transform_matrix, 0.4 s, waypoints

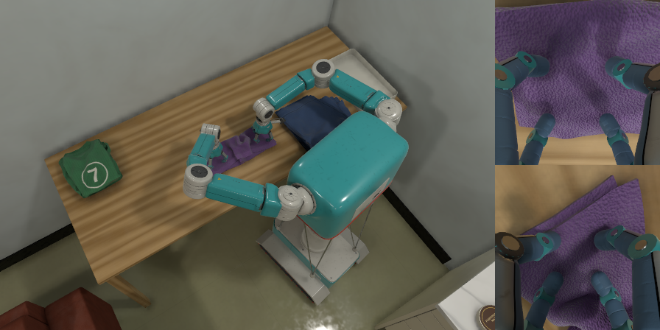R 432 26 809, 1 0 -100, -20 98 0, 41, tips 0 -28 123, 28 0 124, 0 27 123, -28 0 123. L 488 264 810, 0 0 -100, 55 -83 0, 65, tips 0 39 123, 39 0 123, 0 -39 123, -39 0 123. Base. Camera -245 729 2351, 35 -32 -88, -67 -74 0
right matrix: -0.980 -0.197 0.005 0.432 -0.197 0.980 -0.004 0.026 -0.004 -0.005 -1.000 0.809; gripper: 0.041; thumb: 0.000 -0.028 0.123; index: 0.028 0.000 0.124; middle: 0.000 0.027 0.123; ring: -0.028 0.000 0.123
left matrix: 0.832 0.555 0.004 0.488 0.555 -0.832 -0.002 0.264 0.002 0.004 -1.000 0.810; gripper: 0.065; thumb: 0.000 0.039 0.123; index: 0.039 0.000 0.123; middle: 0.000 -0.039 0.123; ring: -0.039 0.000 0.123
base: 0.000 0.000 0.000

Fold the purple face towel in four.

right matrix: -0.980 -0.197 0.005 0.432 -0.197 0.980 -0.004 0.027 -0.004 -0.005 -1.000 0.798; thumb: 0.000 -0.027 0.124
left matrix: 0.832 0.555 0.004 0.488 0.555 -0.832 -0.002 0.264 0.002 0.004 -1.000 0.799
